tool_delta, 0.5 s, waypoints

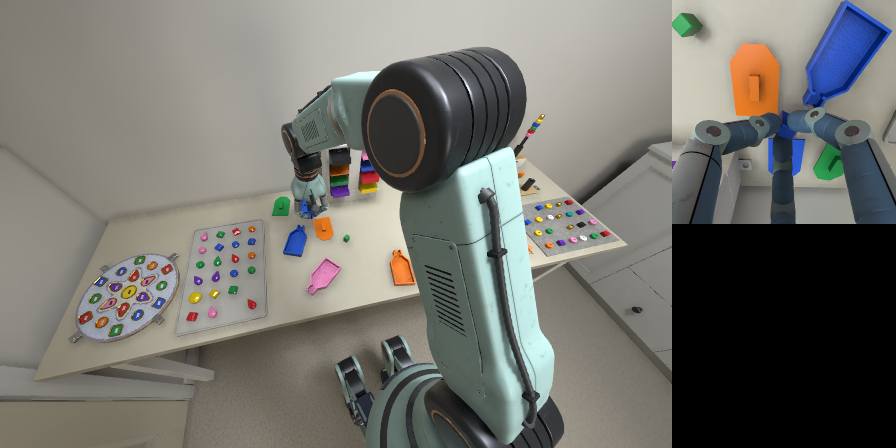R -76 530 454, -2 100 1, -97 -2 24, 9, tips 0 -11 145, 12 5 145, -12 6 146. Base. Camera 612, 0 79 61, 100 0 0

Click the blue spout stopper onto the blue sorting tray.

R516533525499501492491t500505497i490497495m510497495 B500500500
